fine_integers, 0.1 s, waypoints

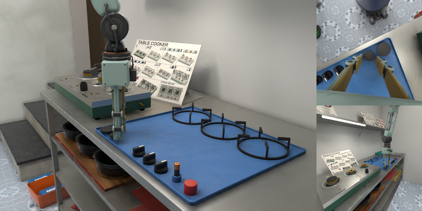R 623 -347 37, 0 0 -100, 55 83 0, 56. Base. Camera 191 -1209 427, 54 79 -30, 83 -56 0
62258,-34668,3692,9033,30075,19,5576,0,0,0

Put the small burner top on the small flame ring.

62278,-34709,3626,8892,30068,11,3274,-51,0,-2
